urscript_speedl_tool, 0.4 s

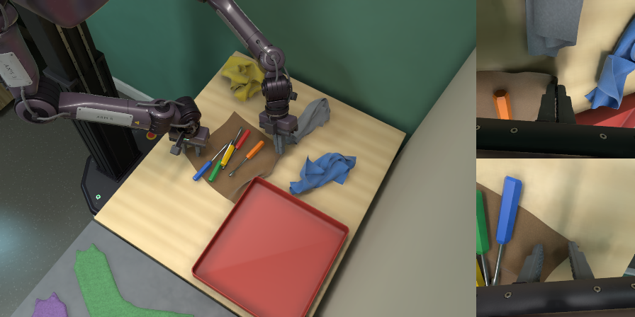R -121 1141 656, 0 100 0, -97 0 24, 33. L 153 1125 655, 14 88 -45, 73 -40 -55, 2. Base. Camera 1957, 2 88 48, 100 -2 0

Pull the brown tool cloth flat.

speedl(in_tool([0.001, 0.000, 0.007, 0.00, 0.00, 0.00]), a=5) # right
rq_move(177) # right
speedl(in_tool([0.000, 0.000, 0.000, 0.00, 0.00, 0.00]), a=5) # left
rq_move(255) # left
set_base([0.000, 0.000, 0.000])
